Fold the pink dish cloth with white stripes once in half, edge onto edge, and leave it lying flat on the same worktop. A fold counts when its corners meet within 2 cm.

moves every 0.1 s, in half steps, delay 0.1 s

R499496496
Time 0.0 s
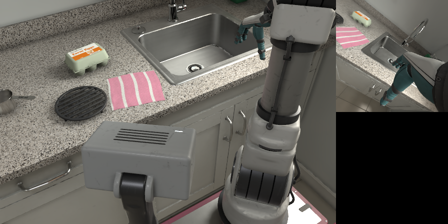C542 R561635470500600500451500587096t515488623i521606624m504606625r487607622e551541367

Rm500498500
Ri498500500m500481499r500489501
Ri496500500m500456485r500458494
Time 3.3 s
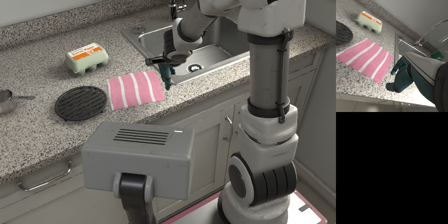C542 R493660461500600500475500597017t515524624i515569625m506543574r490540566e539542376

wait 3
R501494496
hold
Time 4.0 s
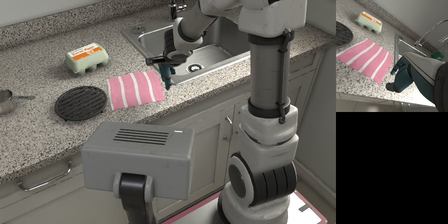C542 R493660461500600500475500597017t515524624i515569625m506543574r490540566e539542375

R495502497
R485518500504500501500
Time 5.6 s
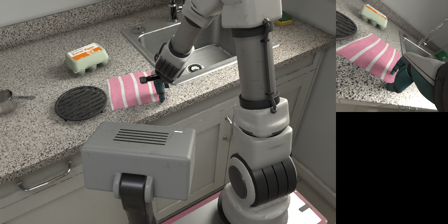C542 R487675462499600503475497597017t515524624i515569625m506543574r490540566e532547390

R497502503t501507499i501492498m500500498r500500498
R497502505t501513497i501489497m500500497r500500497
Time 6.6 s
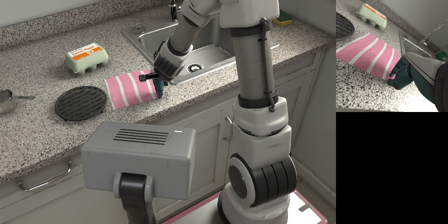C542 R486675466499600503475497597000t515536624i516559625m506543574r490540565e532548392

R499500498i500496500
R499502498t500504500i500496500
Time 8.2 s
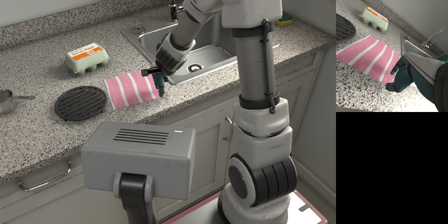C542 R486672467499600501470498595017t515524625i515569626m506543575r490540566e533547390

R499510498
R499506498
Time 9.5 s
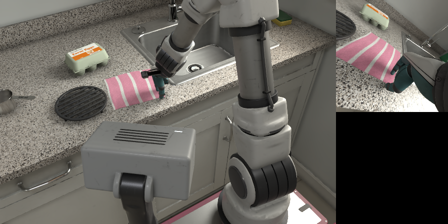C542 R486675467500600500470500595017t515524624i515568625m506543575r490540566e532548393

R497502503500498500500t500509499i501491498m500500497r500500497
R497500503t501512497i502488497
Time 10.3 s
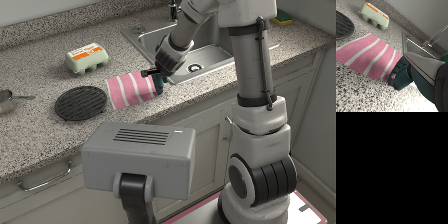C542 R486675470500600500469500595000t516538622i517553622m506543568r490540560e531549395

R498502501t500506498i501496499m500500497r500501497
Rt500506498i501495499m500500497
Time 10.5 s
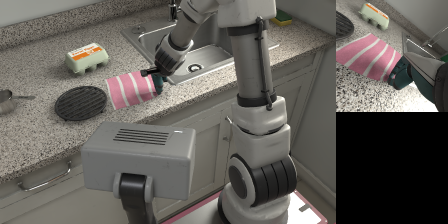C542 R485675470500600500469500595000t516539622i517553622m507543566r490541559e531549395

Rr500501498
R499500498m500501498
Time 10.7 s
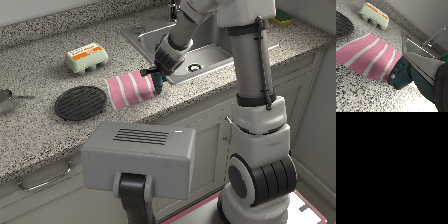C542 R485675470500600500469500595000t516539622i517552622m507543565r490541557e531549396

Rt500507498i500495498r500501499
Rt500508498r500501499
Rm500501499
hold
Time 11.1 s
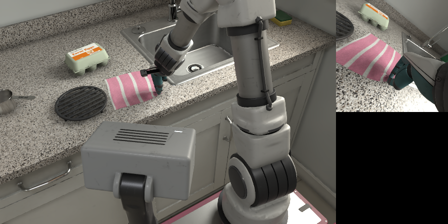C542 R485675470500600500469500595000t516539622i517552622m507544563r490543556e531549395

R501496498t500505499i500497499m500500501r500500501
R501488496t499499500i499503501m500498504r500499505
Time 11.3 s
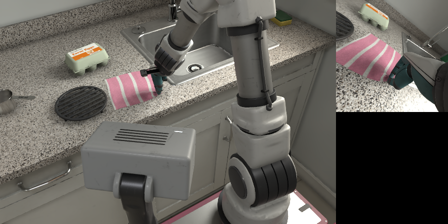C542 R485675470500600500469500595000t516539622i517552623m507545563r490543555e531549395

R502478491502500499500t499487502i498515503m500499509r500498508
R503472489t499484502i498517502m500499509r500499507
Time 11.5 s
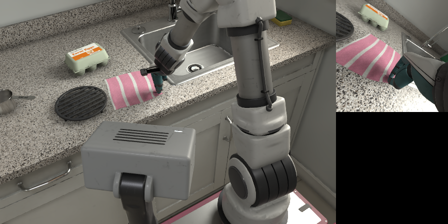C542 R485674470500600500469500595000t515539622i517553623m507544565r490542558e531549394

R503474489502500501500t500487502i499513502r500499506
R501480489
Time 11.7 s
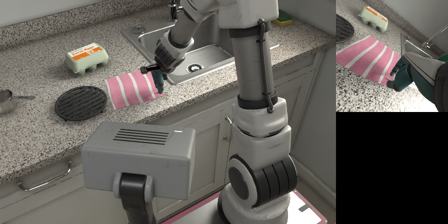C542 R486671469500600501469499595012t515528624i515566625m507543572r490541563e531547391

R502488491m499500502
Ri500501500
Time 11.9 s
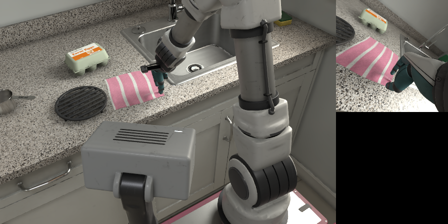C542 R486669468499600501469499595016t515525624i515569626m507543573r490541565e532547389

R499496498
hold
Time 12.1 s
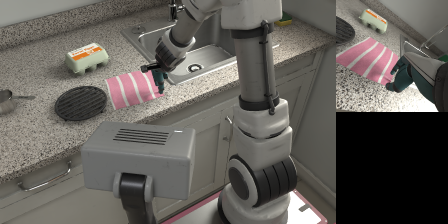C542 R486669468499600501469499595017t515524625i515569626m506543574r490541566e532546388

hold
R500508500500496500500t500498500i500502500
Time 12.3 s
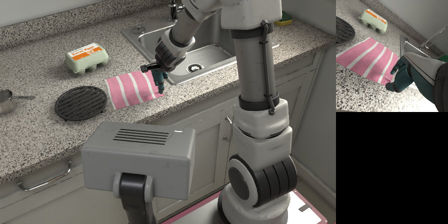C542 R486669468499600501469499595017t515524625i515569626m506543574r490541566e532546388

R500518500499494498500
R500520500499496498500
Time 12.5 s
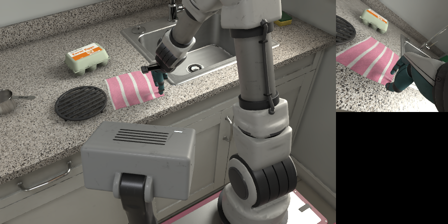C542 R486671468500600501468499595018t515524625i516570626m506543574r490541566e532547389

R498516499500498500500
R499512498
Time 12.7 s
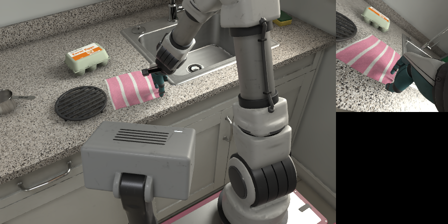C542 R486673468500600501466500594020t515523625i516571626m506543574r490541566e532548392

R499508496
hold
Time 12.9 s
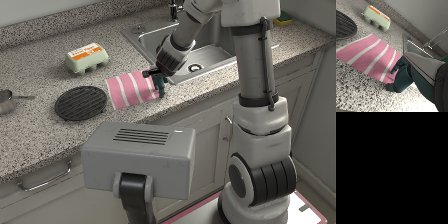C542 R486675469500600501466499594020t515523625i516571626m506543574r490541566e533548394

Ri499500500
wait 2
R500502500t501503500i500497500
R499502502t501508499i501493499m500500498r500500499
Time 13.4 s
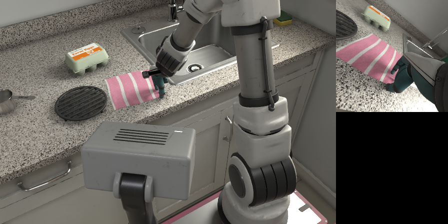C542 R486675468500600501466499594020t515523624i515571625m506543574r490541566e533548395

R497502505t501513497i501488497m501500497r500500497
R495502506t501517496i502486496m501500497
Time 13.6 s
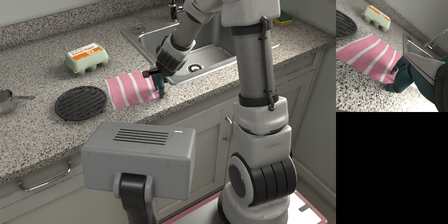C542 R486675469500600501466499594019t515522625i515569625m506543574r490541566e533548395

R495500506t501514497m500500497r500500497
R497498505m500500497r500500497
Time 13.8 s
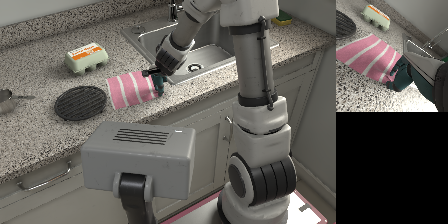C542 R486675470500600500466500594005t515532623i516560623m507543572r490541563e532549395

R499498504502500501500t500504499i500497500m500500497
R497498503t500503499i500497500m500500497r500500497
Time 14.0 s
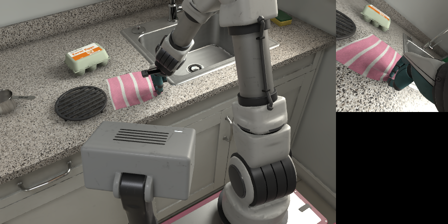C542 R485675470500600500466500594000t516538621i517556622m506543570r490541562e532549396

R497500503t500504499i500496500m500500497r500501497
R497502503m500500497
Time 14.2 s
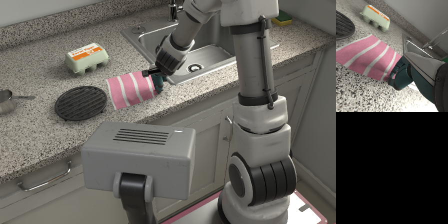C542 R485675471499600501466499594000t516539621i517555622m507543568r490541560e533549397

R499504502t500505499i500496499m500500497r500501497
Rt500507499i500496499r500501498
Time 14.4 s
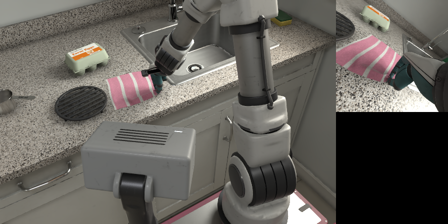C542 R485675472499600501466499594000t516539621i517554622m507543566r490542558e533550397

R500502500m500501498
Ri501495499r500501499
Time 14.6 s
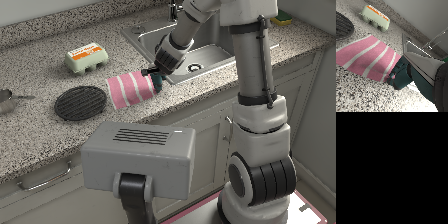C542 R485675472499600501466499594000t516539622i517553622m507543564r490542557e533550398

R499502498t500508498i501494498m500501499
Rm500501499
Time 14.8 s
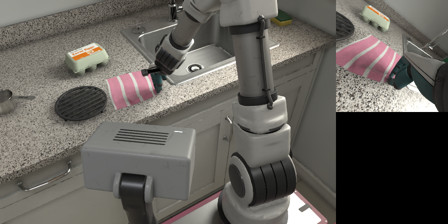C542 R485675472499600501466499594000t516540622i517554623m507544563r490543556e532550397

Ri501493498
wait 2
R502496499495502497500t500509497
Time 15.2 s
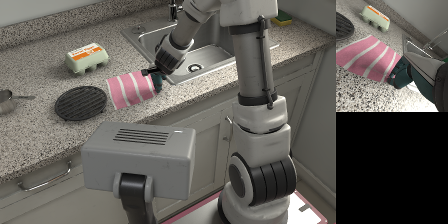C542 R485675472499600501466499594000t516539623i517553623m507545563r490543556e532550397

R499486502493502496500i501493497e469498480
R493476506t501509497e490496488
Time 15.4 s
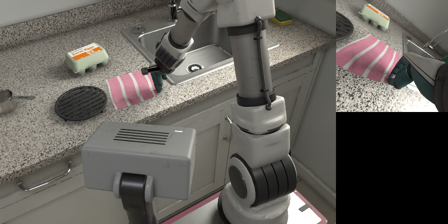C542 R485675472500600499467501594000t516540623i517553623m507545563r490543556e531549396

R497474505495502497500t501509497e521498502
R498470513490502495500e544502523
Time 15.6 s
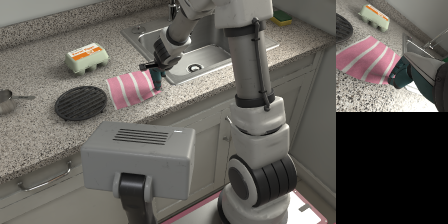C542 R485672473501600498467503594000t516540623i517554623m507545563r490543556e529549395

R492464523484500494500e553510539
R486466531480498495500e548518551
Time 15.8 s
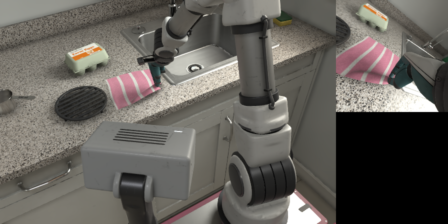C542 R484669475504600493468508595000t516540623i517554623m507545563r490543556e534549397

R483474540480498495500e535528563
R483482540482500495500e522530562
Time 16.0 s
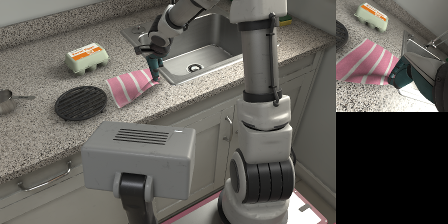C542 R482666479505599485468516593000t516540623i517554623m507545563r490543556e539551402

R487490533486500496500
R491496519491500498500
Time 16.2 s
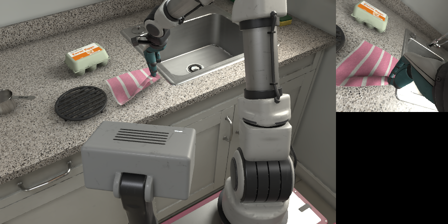C542 R481664483507597479468522592000t516540623i517554623m507545563r490543556e542554408

hold
hold
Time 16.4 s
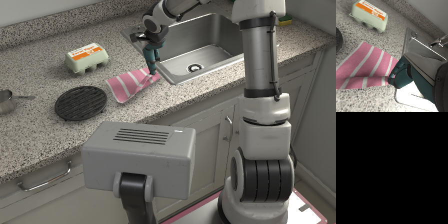C542 R480665485508597476468525591000t516540623i517554623m507545563r490543556e542556412

R499496498
hold
R498494509498498499500
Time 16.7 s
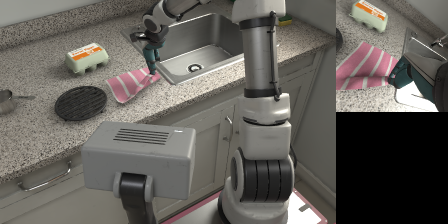C542 R480664485508597476468525592000t516540623i517554623m507545563r490543556e542556412

R497488526493494496500
R497490538490492495500
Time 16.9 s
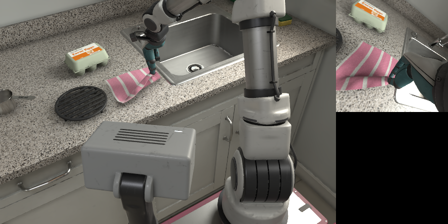C542 R480664486508597476468526591000t516540623i517554623m507545563r490543556e543557413

R495494541490492495500
R493504540490492495500
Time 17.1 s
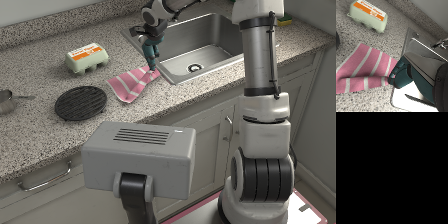C542 R480663490511595472466530589000t516540623i517554623m507545563r490543556e543560418

R485516540488492495500
R481526535489492497500
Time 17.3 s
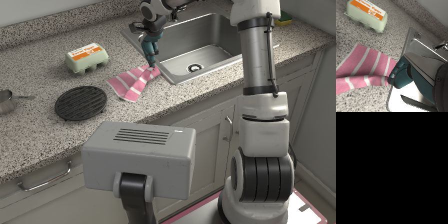C542 R479664495514594469464534587000t516540623i517554623m507545563r490543556e543564424

R482534530491492496500
R488532522493494496500
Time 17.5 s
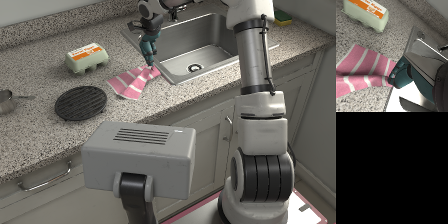C542 R477667499516592465462539584000t516540623i517554623m507545563r490543556e542570430

R491526513
R497514503t501507498i501493498m500500501r500500501
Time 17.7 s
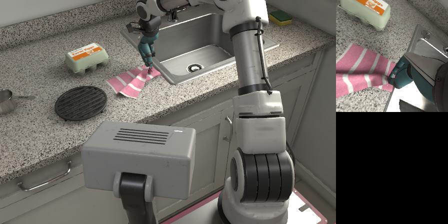C542 R476671502519591462460542582000t516540623i517554623m507545563r490543556e540575435

R500498494t500501500i500499500m500499505r500498505
R502482491t500491501i499508501m500498509r500499505
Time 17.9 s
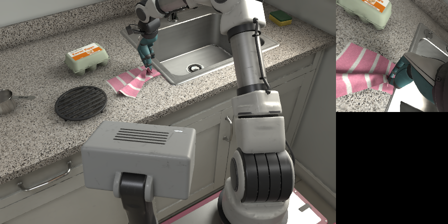C542 R476673502519590462460543581000t516540623i517554624m507545563r490543556e539576436

R502468491t500492502i499508502m500499506r500497507
R502456485506494505500t500484501i499515501r500499506e522478481
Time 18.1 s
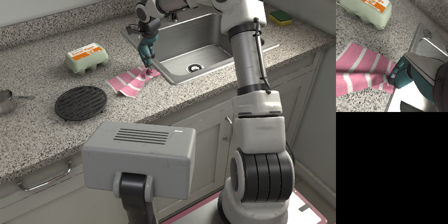C542 R476672502519591462460542581000t515539623i516555624m507544567r490541560e539575435

R502446470514484511500t499489501i499510501m499500502r500499505
R503450453519478515500
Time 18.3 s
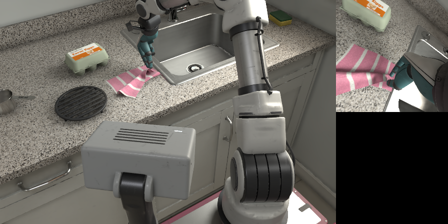C542 R476667501518591464458541581007t515532624i516563625m507544570r490540563e541573433

R499460438522474517500t500498500
R498472428522474517500m500500502
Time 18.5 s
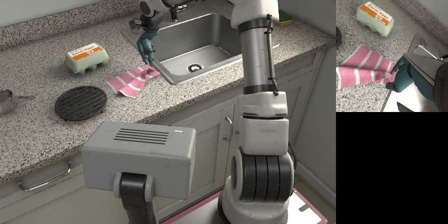C542 R476662496516595472449532580016t515525624i515569625m506543571r490540566e546567427

R497482424522474517500m500500502
R497492424521476515500m500500502
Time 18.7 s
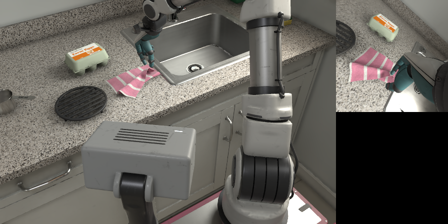C542 R476659489512598481440522577017t515525624i515569626m506543572r490540566e550561419

R496496430519478515500
R496498443514482513500
